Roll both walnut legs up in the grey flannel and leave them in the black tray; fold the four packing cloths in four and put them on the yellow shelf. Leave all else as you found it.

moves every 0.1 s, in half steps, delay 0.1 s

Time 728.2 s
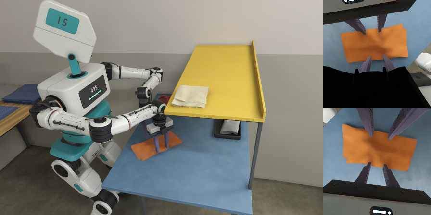C531 R484706484498600503586500551046e432629430 L469703507506599489414500449044e479644588

R508500487 L503508497
hold
hold
hold
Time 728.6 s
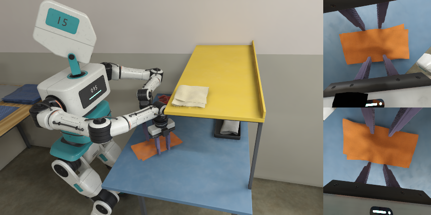C531 R486707481498600503586500551046e432629429 L470705506506599489414500449044e479645587

R499498503500500500503
R496496506
R495494510
R493494511
R491496512500500500503
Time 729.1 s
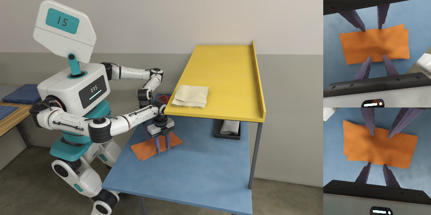C531 R485706482498600503586500551046e432629430 L470705506506599489414500449044e479645587

R491498512
R493502511e505494507
R493504511
R496504508
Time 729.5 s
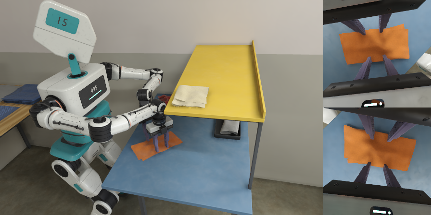C531 R484705484498600503586500551049e432628430 L470705506506599489414500449044e479645587

R498504505 L499500498
hold
hold
hold
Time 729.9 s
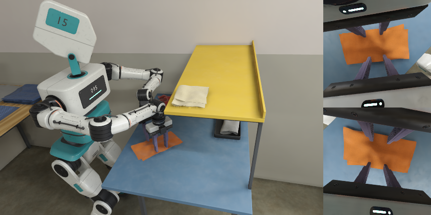C531 R483706486498600503586500551049e432628430 L470705506506599489414500449044e479645587

R500504500
R501512502
R501518502
R500518500
R500516500500500500497
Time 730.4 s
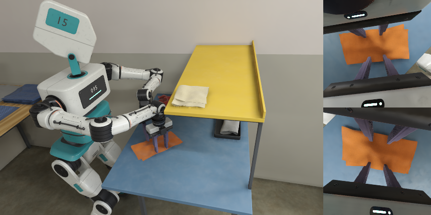C531 R483708486498600503586500551049e432629431 L470705506506599489414500449044e479645587

R499516498
R499514498 L500502500501500502500
R499512498500500500496
L502500499
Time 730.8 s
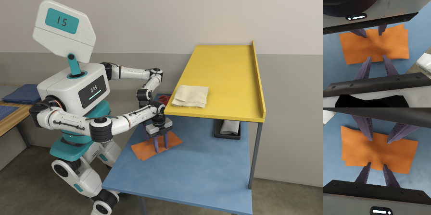C531 R483709486498600503586500551047e432629431 L470705506506599489414500449044e479645587

R497510499501500502503
R497510499501500502497
hold
hold
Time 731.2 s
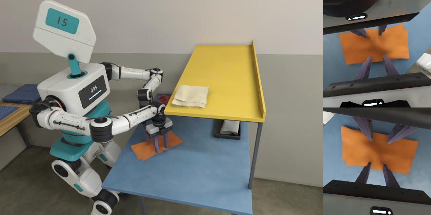C531 R483709486498600503586500551045e432630431 L470705506506599489414499449044e479645587

R497508499
hold
hold
R497510499500500500496
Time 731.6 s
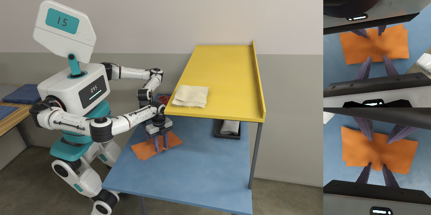C531 R483709486498600503586500551043e432629431 L470705506506599489414499449044e479645587

hold
hold
hold
R500510500501500502496
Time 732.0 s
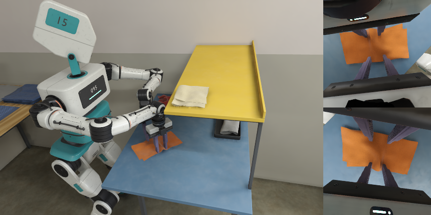C531 R483709486499600503586500551039e432629431 L470705506506599489414499449044e479645587

hold
hold
R497508499
hold
hold
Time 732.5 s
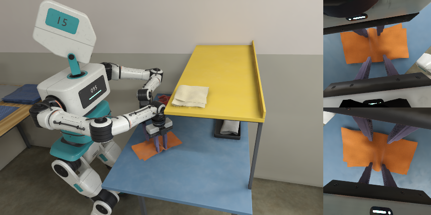C531 R483709486498600503586500551035e432630431 L470705506506599489414499449044e479645587

hold
R500510500
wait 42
R497508499500500500495
hold
R498510501
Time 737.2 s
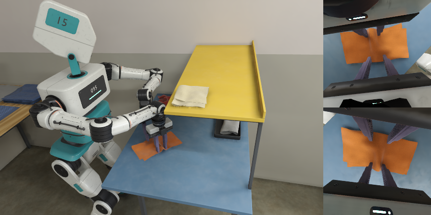C531 R483709486498600503586500551035e432630431 L470705506506599489414499449044e479645587

hold
hold
hold
R499510498501500502495
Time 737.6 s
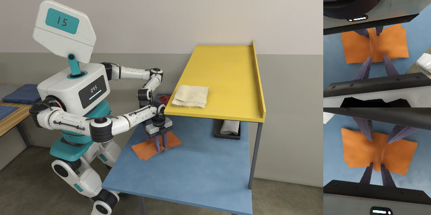C531 R483709486499600503586500551030e432630431 L470705506506599489414499449044e479645587

hold
hold
hold
R497510499500500500496
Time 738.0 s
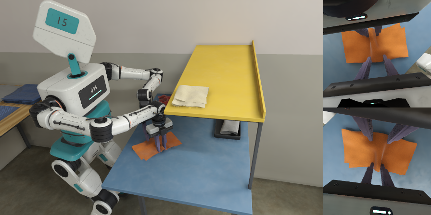C531 R483709486498600503586500551026e432630431 L470705506506599489414499449044e479645587

hold
R497510499500500500497
hold
R499512498501500502497
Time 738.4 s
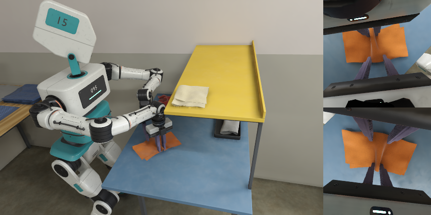C531 R483709486499600503586499551019e432630431 L470705506506599489414499449044e479645587

hold
R497510499
hold
R500510500500500500496
hold
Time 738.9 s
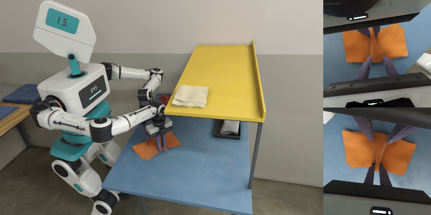C531 R483709486498600503586500551017e432630431 L470705506506599489414499449044e479645587

R497512499
hold
R497510499499500503493
R497510499499500503493
R498512501500498500494
